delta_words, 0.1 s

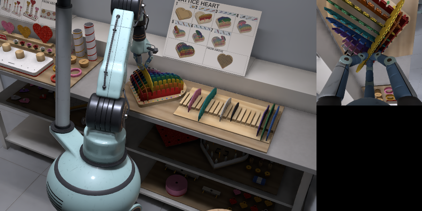R -67 995 1579, 9 100 2, -94 9 -33, 1, tips 0 -11 146, 6 4 146, -5 4 146. Base. Camera 1906, 0 61 79, 100 0 0

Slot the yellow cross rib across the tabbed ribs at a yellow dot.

R down 18 close 1t500512494i487492491m513492491 B500500500
